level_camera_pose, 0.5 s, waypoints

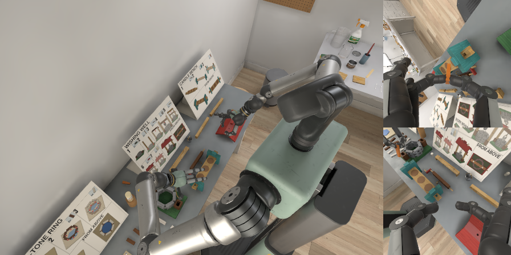R 192 1084 777, -64 74 -21, -31 1 95, 30, tips 0 -25 129, 23 102 129, 0 23 131, -23 103 129. L 17 1142 512, 66 67 35, -72 70 2, 2, tips 0 12 128, 23 -77 145, 0 -8 130, -23 -78 145. Base. Camera 1295, 1 81 59, 100 -1 0
R548771444436574479469501595030t500500500i500500500m500500500r500500500 L504785378566567535428570502002t500500500i500500500m500500500r500500500 B500500500

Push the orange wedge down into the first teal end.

Rm500501500 L504790374564573524427550546000t500489494m500519486r500499500
